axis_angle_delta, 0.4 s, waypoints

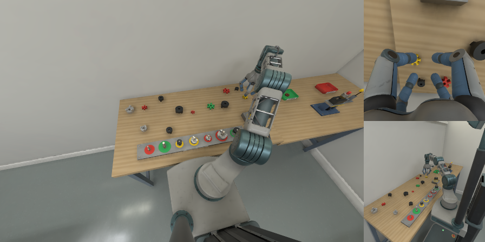R 552 -447 89, 0 0 -100, 66 75 0, 51, tips 0 -35 158, 35 0 158, 0 35 157, -35 0 158. Base. Head -12 56. Camera 10 148 686, 54 -12 -83, -21 -98 0

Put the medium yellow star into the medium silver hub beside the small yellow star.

position: 1.9 -3.1 -2.3; rotation: -0.06 -0.02 1.00 0.5; thumb: 0.0 0.1 0.0; index: -0.1 0.0 0.0; middle: 0.0 -0.1 0.0; ring: 0.0 0.0 0.0
base: 0.0 0.0 0.0
head: 0.2 -0.2
